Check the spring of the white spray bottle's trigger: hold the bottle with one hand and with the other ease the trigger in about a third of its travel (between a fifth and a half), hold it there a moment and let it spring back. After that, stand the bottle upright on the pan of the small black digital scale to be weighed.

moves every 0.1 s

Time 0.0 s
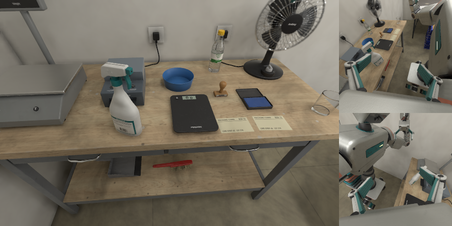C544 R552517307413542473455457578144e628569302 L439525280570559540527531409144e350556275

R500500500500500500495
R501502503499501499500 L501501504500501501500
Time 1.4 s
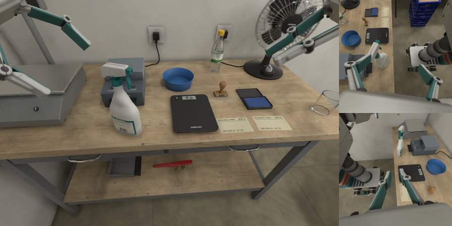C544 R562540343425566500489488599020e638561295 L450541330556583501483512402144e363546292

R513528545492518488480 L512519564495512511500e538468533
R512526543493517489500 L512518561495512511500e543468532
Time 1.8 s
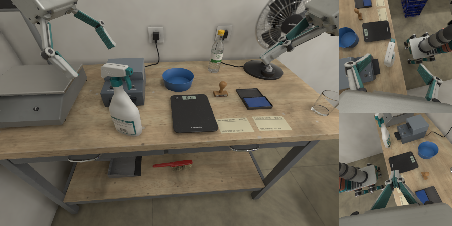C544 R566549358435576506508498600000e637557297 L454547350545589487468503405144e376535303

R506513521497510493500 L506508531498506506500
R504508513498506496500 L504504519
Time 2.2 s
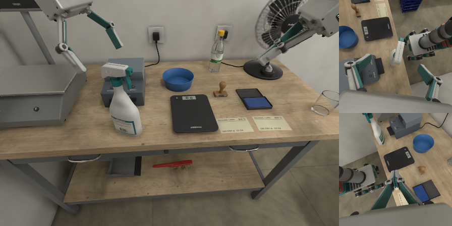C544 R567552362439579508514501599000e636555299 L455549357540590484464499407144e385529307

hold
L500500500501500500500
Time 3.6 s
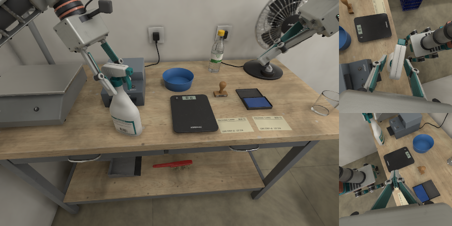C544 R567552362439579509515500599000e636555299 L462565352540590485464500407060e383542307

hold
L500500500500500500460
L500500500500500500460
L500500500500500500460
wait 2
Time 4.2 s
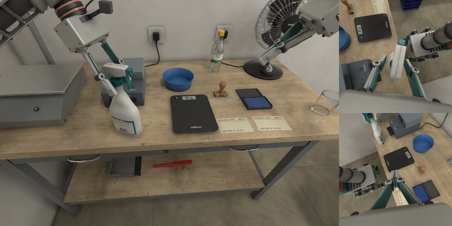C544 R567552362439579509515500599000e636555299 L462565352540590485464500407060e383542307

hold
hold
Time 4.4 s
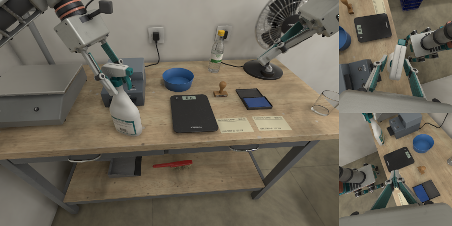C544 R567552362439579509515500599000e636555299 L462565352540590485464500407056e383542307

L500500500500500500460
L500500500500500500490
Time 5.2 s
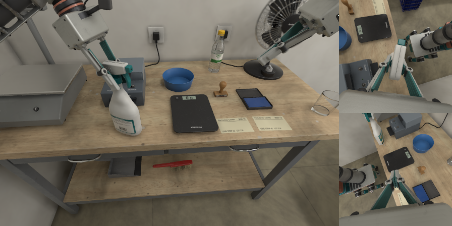C544 R567551362439579509515500599000e636555299 L462562352540590484464500407032e384540307

L500465500
L499472500
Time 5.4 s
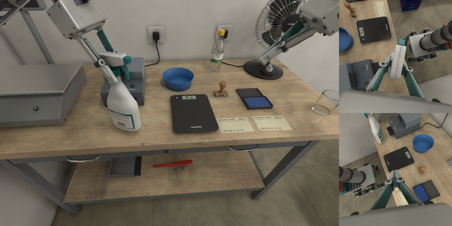C544 R567551362439579509515500599000e636554299 L462556352540590484464500407032e385535307

L499483500
hold
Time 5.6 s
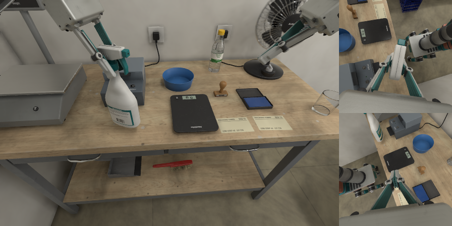C544 R567551362439579509515500599000e636554299 L462552352540590485464500407032e385533308

L500496500
hold
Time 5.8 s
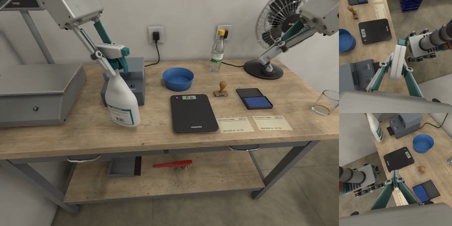C544 R567551362439579509515500599000e636554299 L462552352540590485464500407032e385533307

hold
hold
hold
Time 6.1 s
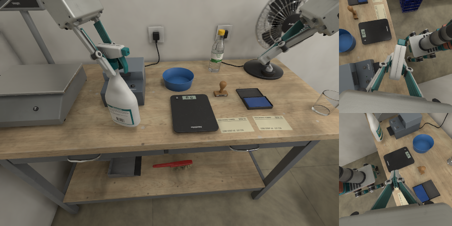C544 R567551362439579509515500599000e636554299 L462552352540590485464500407032e385533307

L505498501
L511498502500499500500
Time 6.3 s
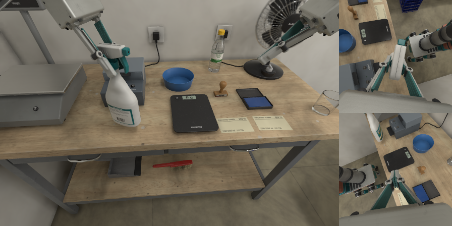C544 R567551362439579509515500599000e636554299 L463552352540590485464500407032e386533308

L523497505500498500500
R500500500 L533497509500496500500
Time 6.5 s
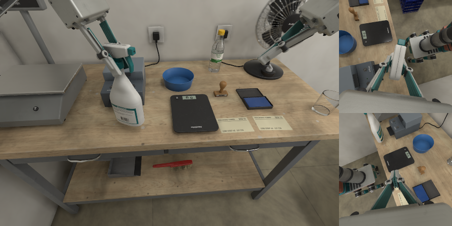C544 R567551362439579509515500599000e636554299 L467552353540590485465500406032e388533309

R497500500 L545497512500495500500
R493500500 L553497514500494500500e545502516
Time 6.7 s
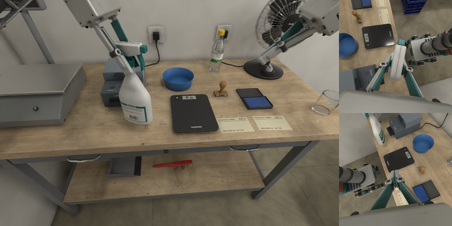C544 R567551362439579509515500599000e636554299 L475552355540590486468500405032e394532311

R487500501 L558497515500494500500e550499515
R481500502 L560497515500493500500
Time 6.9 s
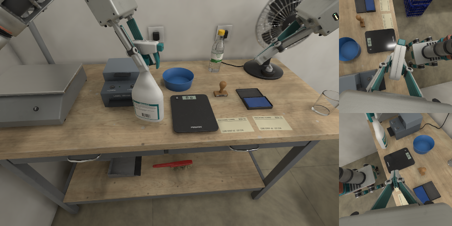C544 R564551362439579509514500599000e635555300 L485552358541590487471499404032e402533314

R474500503 L560497515501493500500
R469500503 L560497516501493500500
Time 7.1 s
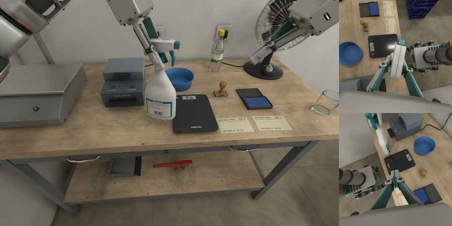C544 R561551363439579508514500599000e633555302 L493552360541590488474499403032e412532316

R466500503e479507517 L560497515501493500500
R465500503 L558497515501493500500
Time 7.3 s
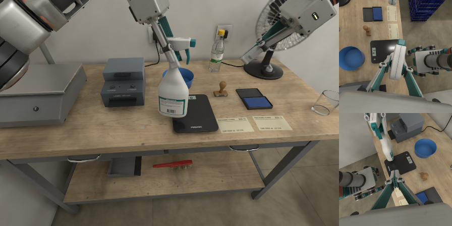C544 R554551363439579509515500599000e629556305 L506552363542590490479499402032e421530317

R468500503 L553497514501494500500
R473500503 L545497512501495500500
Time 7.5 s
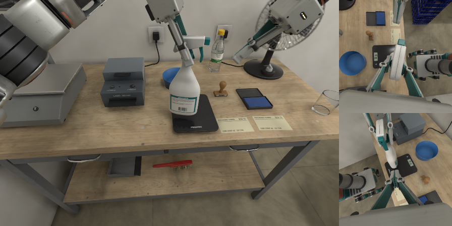C544 R549551364439579508514501599000e625556308 L513552365542590491482499402032e431528316

R480500502 L534497509501496500500
R486500501 L523497506501497500500
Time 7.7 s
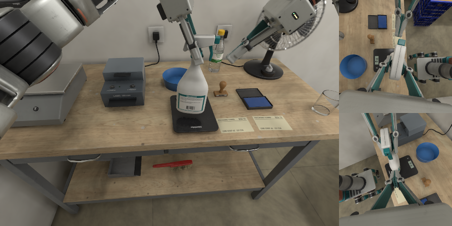C544 R545551365439579509515501599000e623557310 L521552367542590493484500401032e439526316

L511497503
hold
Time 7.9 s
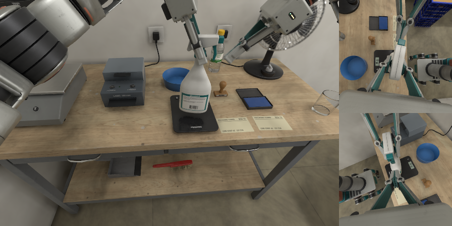C544 R544551365439579509515500599000e622557310 L523552367542590494485500401032e442525315

hold
L500497500
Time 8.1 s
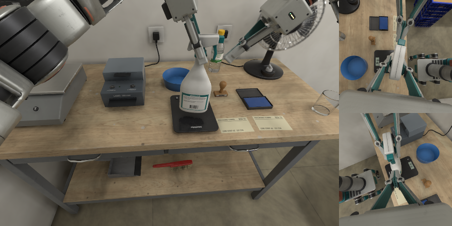C544 R544551365439579509515500599000e622557310 L523551367542590494485500401032e442525315

hold
hold
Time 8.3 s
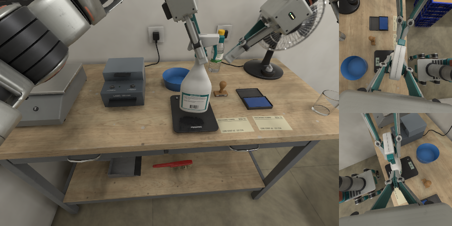C544 R544551365439579509515500599000e622557310 L523551368542590494485500401032e442525315

hold
R497500500
R494500500
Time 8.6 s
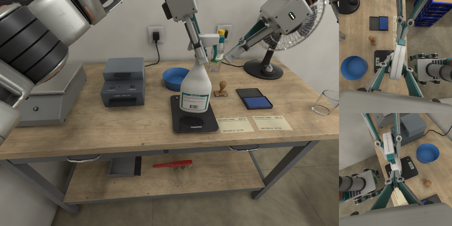C544 R543551365439579509515500599000e622557310 L523551368542590494485500401032e443525315

R489500501
R487500501
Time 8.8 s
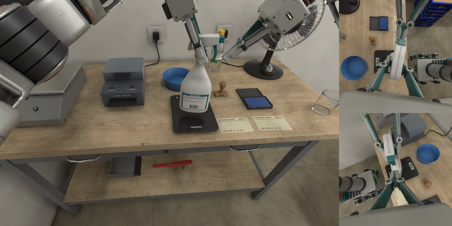C544 R542551365439579509515500599000e621557311 L523551368542590494485500401032e442525315

R487500501
R489500501
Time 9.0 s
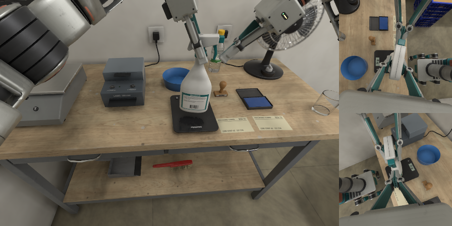C544 R540551365439579509515500599000e620557312 L523551368542590494485500401032e443525315

R492500501
R494500501
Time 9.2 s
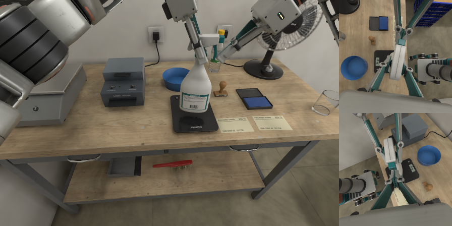C544 R538552365439579509515500599000e618557313 L523551368542590494485500401032e443525315

R495500500
R494500500
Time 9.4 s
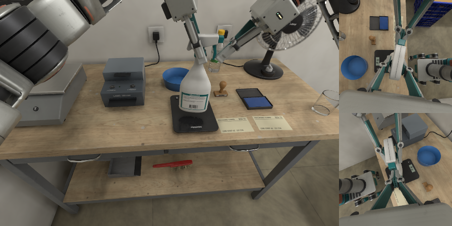C544 R538552366439579509515500599000e618557313 L523551368542590494486500401032e442525315

hold
R495500500
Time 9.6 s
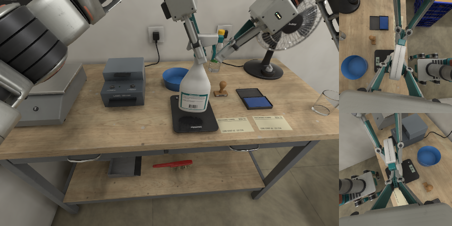C544 R537552366439579509515500599000e618557313 L523551368542590494486500401032e442525315

L502498498
hold
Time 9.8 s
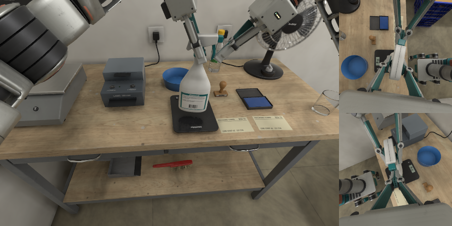C544 R537552366440579509515500599000e617556313 L523551368542590494486500401032e442525315

R497500499
hold
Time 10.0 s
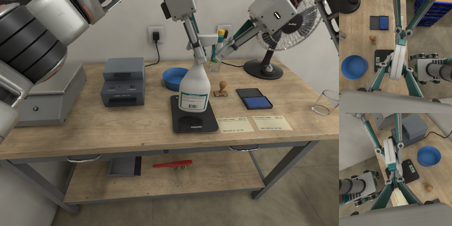C544 R536551366440579509515500599000e617556313 L523551368542591494486500401032e442525315

hold
R497500499
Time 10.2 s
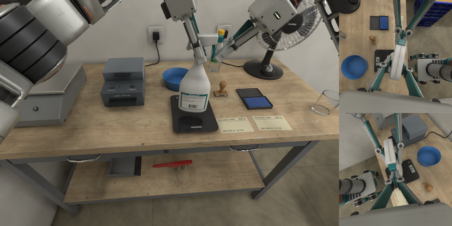C544 R536552366440579509515500599000e617556313 L523551368542590494486500401032e442525315

R496500499
hold
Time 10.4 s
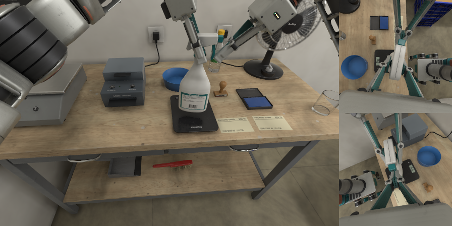C544 R536552366440579509515500599000e617556313 L523551368542590494486500401032e442525315

R495500500
hold
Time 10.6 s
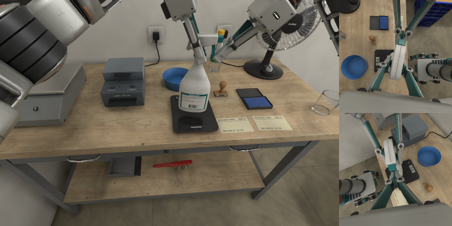C544 R536552366440579509515500599000e617556314 L523551368542590494486500401032e442525315

hold
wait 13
R498500499
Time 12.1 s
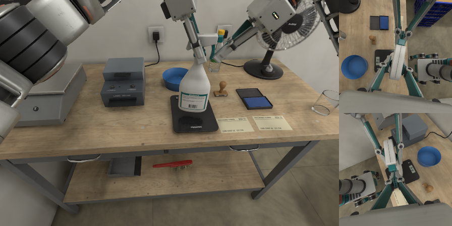C544 R536552366440579509515500599000e617556314 L523551368542591494486500401032e442525315

R499500499
R501500498
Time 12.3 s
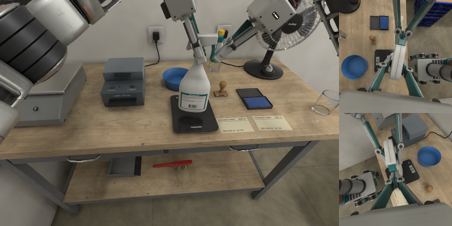C544 R536552366440579509515500599000e617556314 L523551368542591494486500401032e442525315

R503500498
R506500498
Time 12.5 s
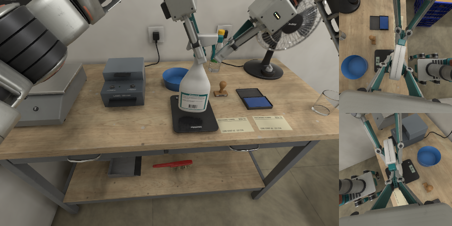C544 R537552366440579509515500599000e618556313 L523551368542591494486500401032e442525315

R510500498
R515500497
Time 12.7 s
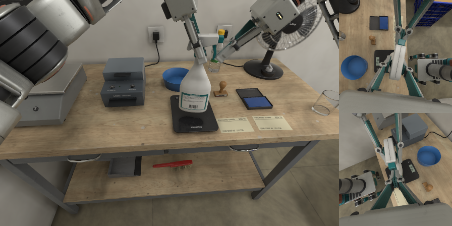C544 R537551365439579509515500599000e619557313 L523551368542590494486500401032e442525315

R518500497e510503493
R517499497
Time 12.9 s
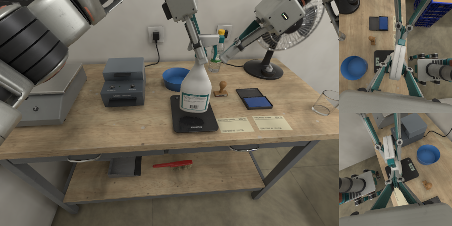C544 R541552365439579509515500599000e621557311 L523551367542590494485500401032e442525315

R511500498
hold
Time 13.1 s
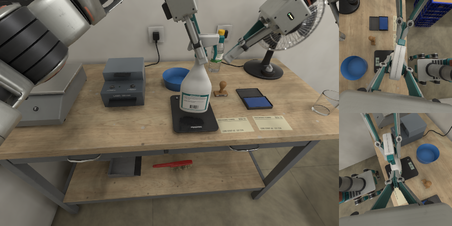C544 R543551365439579509515500599000e622557310 L523551367542590494485500401032e442525315

R502500499
hold
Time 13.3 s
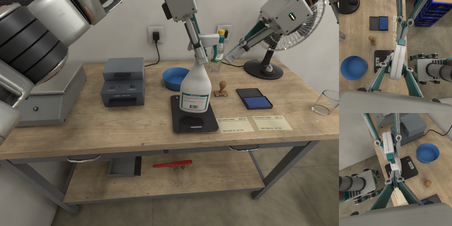C544 R544552365439579509515500599000e622557310 L523551367542590494485500401032e442525315

hold
R506498498500500500520 L500502499
R515496497500500500540 L500507499
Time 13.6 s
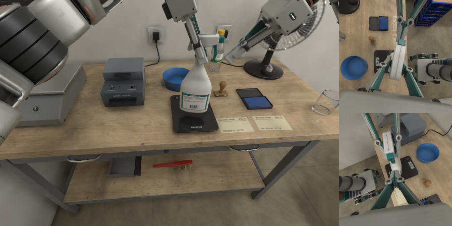C544 R544552364439579509515500599000e622557310 L523551367542590494485500401032e442525315

R530493495500500500540 L500513498
R542491493500500500540 L500517498e494519503
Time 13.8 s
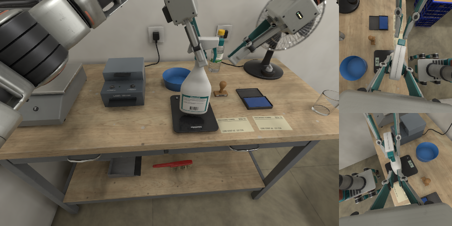C544 R548551364439579509515500599026e625556308 L524554367542590494485500401032e441527315

R550489491500500500540 L501516498e496519502
R551489490500500500540 L501513498e498514502
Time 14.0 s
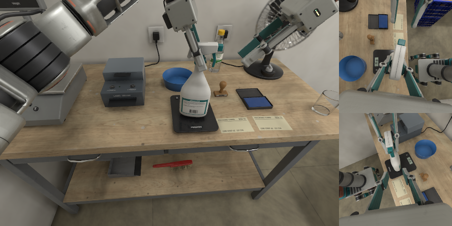C544 R557549362439579509515500599057e630554304 L524558367542590494485500401032e441531316

R542491492500500500540 L500508499e497509500
R530493494500500500540 L499505499e497505500
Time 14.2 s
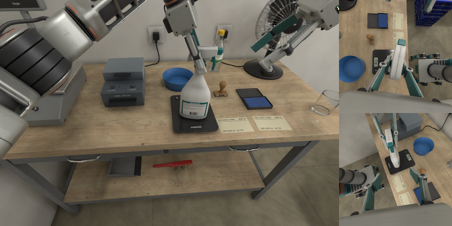C544 R565547361439579509515500599097e635553300 L524560367542590494485500401032e440533316

R516496497500500500540 Le499501500
R507498498500500500534
